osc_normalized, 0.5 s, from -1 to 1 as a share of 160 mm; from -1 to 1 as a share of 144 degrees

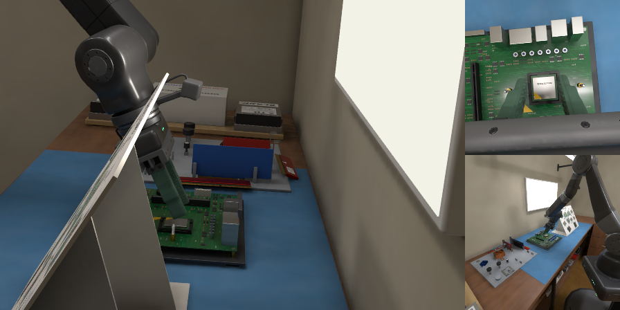R 431 -422 816, 38 -26 -89, -56 -83 -1, 41. Base. Camera -111 -1315 1171, 56 79 -26, 83 -56 7

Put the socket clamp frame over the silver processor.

[0.042, 0.638, 0.185, -0.029, 0.031, 0.110, -0.12, 0.000, 0.000, 0.000]
